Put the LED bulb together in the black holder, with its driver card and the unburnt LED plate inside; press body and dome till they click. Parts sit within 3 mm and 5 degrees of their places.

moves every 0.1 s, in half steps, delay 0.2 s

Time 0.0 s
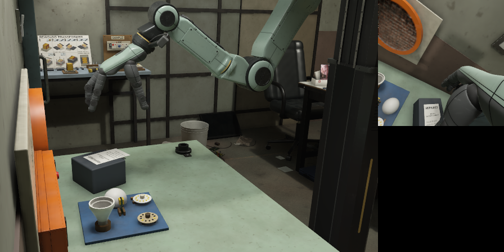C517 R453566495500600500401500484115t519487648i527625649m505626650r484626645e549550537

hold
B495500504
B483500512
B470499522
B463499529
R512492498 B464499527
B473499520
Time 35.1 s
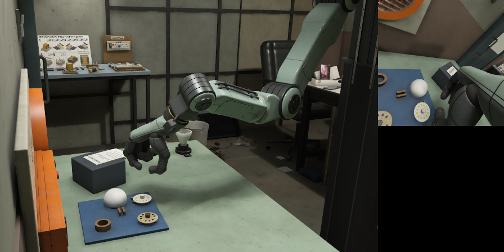C517 R472609475497600503414496550011t522534628i524576630m508552589r487549579e566566518

R500506500
hold
R500500500
hold
R499510498
R496522495
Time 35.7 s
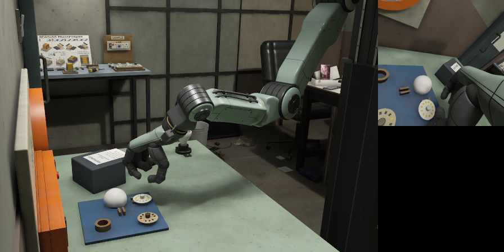C517 R472612474496600502414496551010t522536628i524577630m508552589r487549580e567566518

R492536494
R491548492
R495546494
R499534498
R500518500
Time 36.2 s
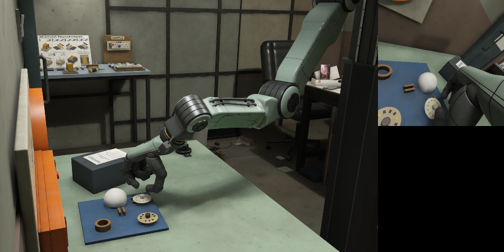C517 R471621473497600502414496551010t522536628i524577630m508552589r487549580e565565517

hold
Rt500500501
hold
Ri500499501
Rt500504501i500496501
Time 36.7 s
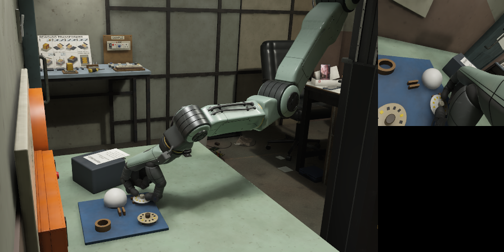C517 R470624473496600502414496551010t522536628i524577630m508552589r487549580e565565517

Ri500495500
Ri501495500
Rt500502500i501495500
Ri500495500
Rt500496500i500495500
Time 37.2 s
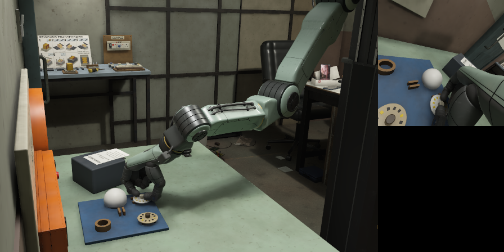C517 R470624473496600502414496551003t522540628i524572630m508552589r487549580e565565517

Rt500498500i499500500
Rt500501499i500499499m499500499r500500499
R503504500t501504499i501498499m500500496r500500496
hold
Rt500504499i500496499m500500496r500500496
Ri500496499m500500496r500500497
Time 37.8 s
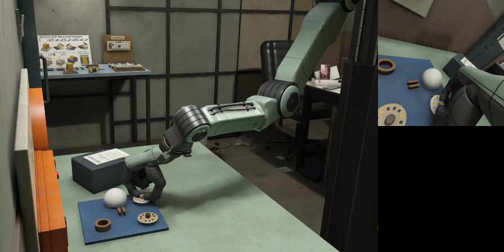C517 R470624473496600502414496551001t522540627i525568630m508552587r487549578e565565517

Rm500500496r500500497
Rm500500496r500500497
Rm500500496r500501497
R501494502
R501482502m500500497r500501497
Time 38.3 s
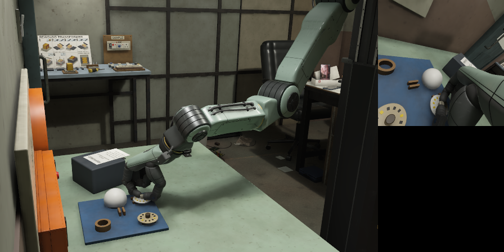C517 R470624473496600502414496551000t522541628i525567630m508552581r487549573e565565517

R500462500
R500444500t501504499m500501498r500501497
R501424504
R503412510
R509422534499502498500
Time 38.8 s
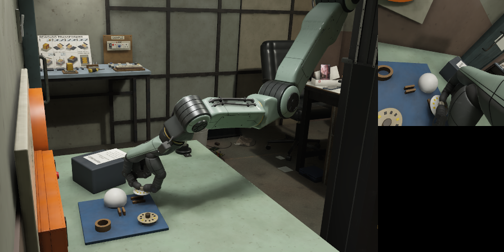C517 R471614473496600502414496551000t522541628i525567630m508553577r487550569e565565517

R516440564497504500500
R524466589498506501500
R526488601497506503500
R527500605497506503500
R529502605497506503500
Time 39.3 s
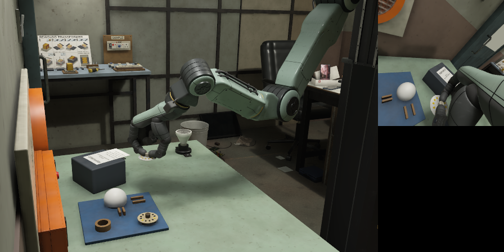C517 R475597488495600500416496553000t522541628i525567630m508553577r487551568e570573527

R529502605498506501500
R529502605498506501500
R528502604497506503500
R528502604497506503500
R528500604498506501500
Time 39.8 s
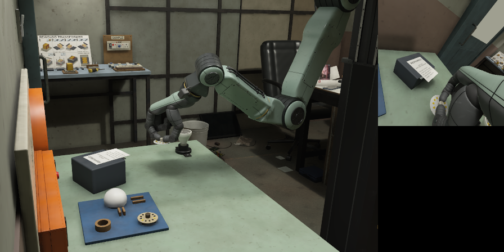C517 R483598517492600496418496558000t522541628i525567630m508553577r487551568e582583544

R527500602497506503500
R527502602497506503500
R530502602497506503500
R528500601498506504500
R527500599500506503500
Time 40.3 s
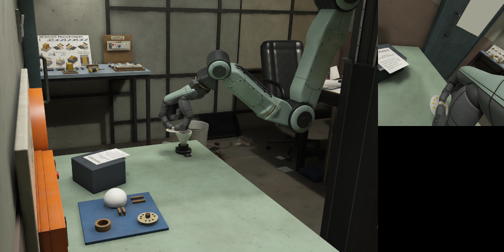C517 R490598545489599492422496562000t522541628i525567630m508553577r487551568e594588556

R523508585498504501500
R519520567498504501500
R512528540
R505528516
R503520503
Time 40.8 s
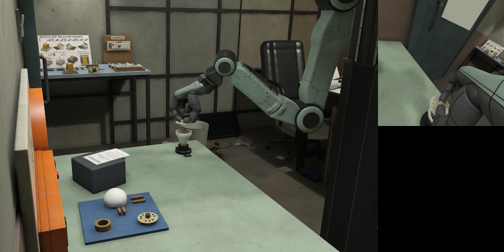C517 R496601568487599490424496565000t522541628i525567630m508553577r487551568e604590561

hold
R499500498
hold
hold
R500502500
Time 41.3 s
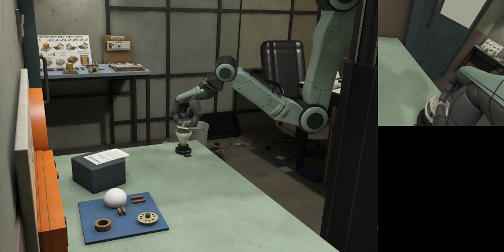C517 R497604569487599491425496565000t522541628i525567630m508553577r487551568e606590562

R499508498
R499512498
R500510500
R500510500
R502510499
R503508500
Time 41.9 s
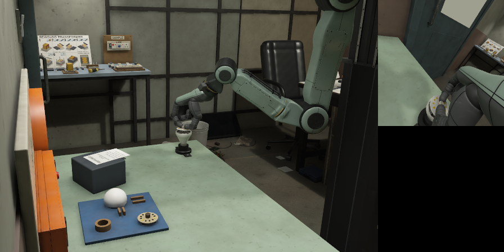C517 R497606569487599491425496565000t522541628i525567630m508553577r487551568e607590562

R503506503
R503506503503500497500
R500504500508500494500
R499502498514500489500
R497504497517500486500
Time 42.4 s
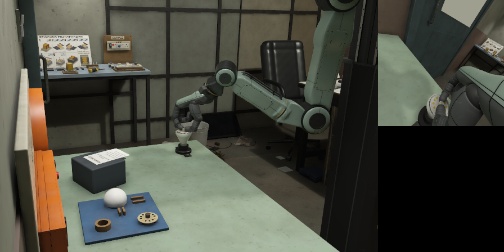C517 R497608570488599493424496565000t522541628i525567630m508553577r487551568e607590561

R497502497512500490500
hold
R500500500500500497500
hold
R500500500500500500500
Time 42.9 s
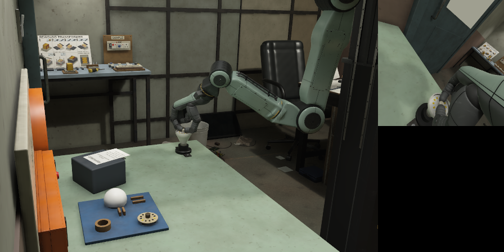C517 R497609569496600502424496565000t522541628i525567630m508553577r487551568e602590560

Rt501503499m500501499r500501499
R500498500t500501500i500498499
Rt500499500i500501500m500499500r500499500
Rm500499501r500499501
Ri500501500
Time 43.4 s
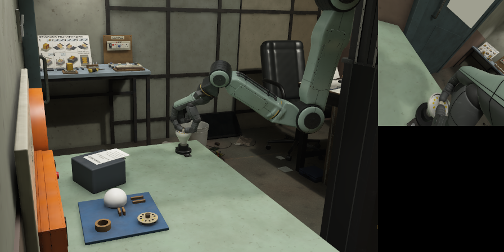C517 R497609569497600502424496565001t522540628i525567630m508554576r487552567e602590560

Rt500499500i500501500
Rt500498500i500502500
Rt500496500i499504500
Ri499504500m500500502r500500502
Rt500499500i499504500m500499506r500498506
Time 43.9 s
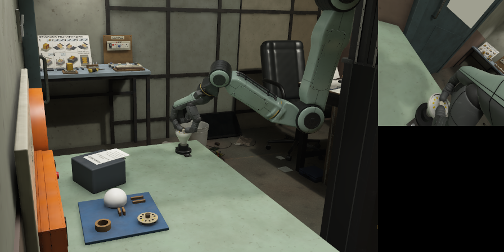C517 R497609569497600502424496565004t522538628i524570631m508553577r487551568e602590560

hold
R500496500
R500488500r500500501
R500474500t500501500m500500503r500500502
R500462500m500500505r500500504
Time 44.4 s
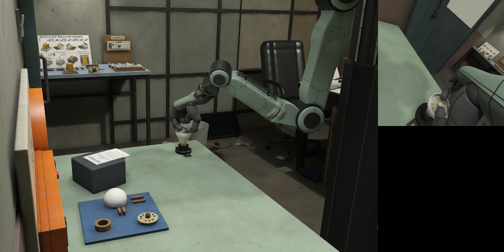C517 R497608569497600502424496565008t522537628i524574631m508552583r487549574e602590560

R500458500m500500505r500500504
R500458500r500500503
R500464500m500501502r500500502
R500474500
R500486500m500500502
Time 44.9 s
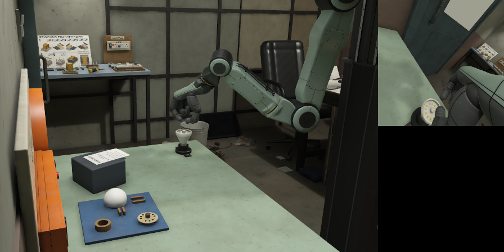C517 R497597569496600502424496565007t522538628i524575631m508552588r487549578e596589560

hold
R500500500
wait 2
Rt500499503i499503504
Rt500488513i497515514
Rt501470520i496534519
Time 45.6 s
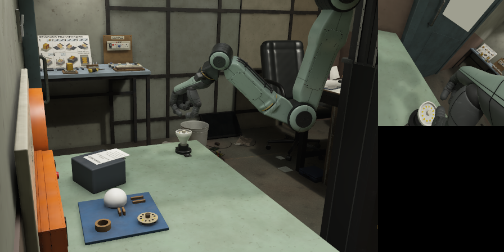C517 R497595569497600502424496565007t522538629i523575632m508552590r487549579e595588560

Rt499459517i497540514
Rt498463507i499531504
Rt497477500i500517498
Rt498489498
hold
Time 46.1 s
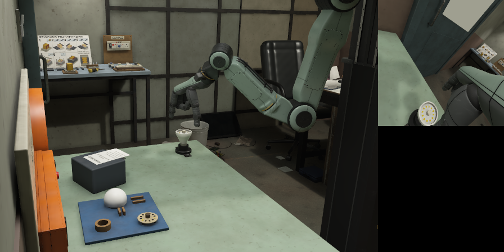C517 R497595569497600502424496565076t520491649i519621650m508552590r487549579e595588560

hold
hold
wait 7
R494500489500498503500t500504501i500495501
R490500475497498505500t500507502i500491502
R484500459494496508500t500510501i500489501
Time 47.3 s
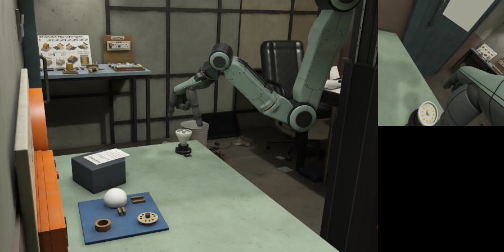C517 R497595569496600502424496565083t519487647i519624649m508552590r487549579e595588559

R476500442492492512500t500511500i500489500
R468500426490488516500t500509500i500489500
R465500413487488519500t500506499i500490500
R462500407485488520500t500504498i500495500
R458500405485486520500t500506500i500496500
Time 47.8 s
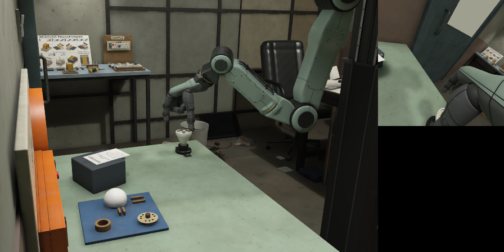C517 R490595553486599495420492560059t519502650i519607650m508552590r487549579e595588557

R458502405487486516500t500505500
R458502405487486513500t500505500
R455500405486486509500t500500499
R455500405487486506500t500503500i500496500m500500499r500500499
R455500405488484502500t500501500i501500500m499500500r500500501
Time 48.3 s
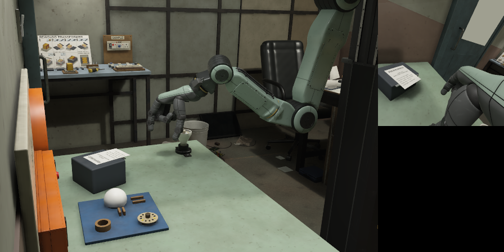C517 R478595526473594481415487551050t519508649i519602650m508552590r487549579e591587552

R455500405489484499500t500503501i500501500
R454498406489484496500t500501500i500502500r500500501
R454500406489484493500t500501500
R454504406489484493500
R458512411491484495500
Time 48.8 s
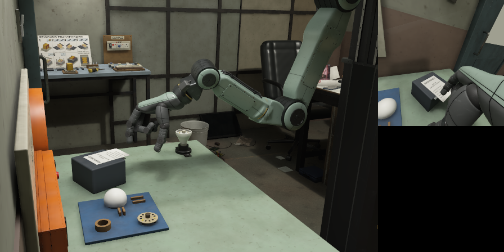C517 R466595499479592468408492539048t520510649i519602650m507552590r487549580e576581543

R466528430493486495500
R477540449495490497500
R487536469496494498500
R494526487
R497514497
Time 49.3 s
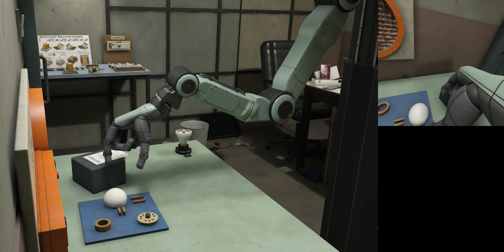C517 R457602479488591460404500528047t520511649i519602650m507552590r487549580e568575536

R500506500
hold
R500500500
R499500498
R496506493
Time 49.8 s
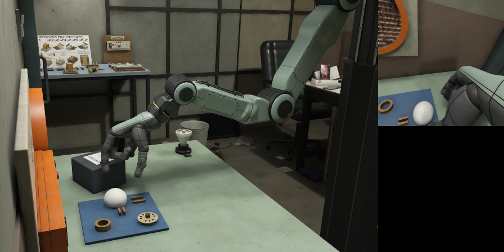C517 R457605478488591459404500527047t520511649i519602650m507552590r487549580e568575536

R495516484
R491530474
R489540470
R491542474
R495540478
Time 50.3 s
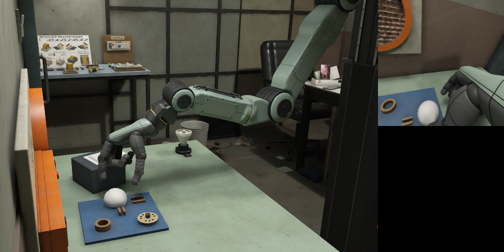C517 R455611473488591459404500527047t520511649i519602650m507552590r487549580e566573534

R496532485
R497522490
R499512493
hold
hold
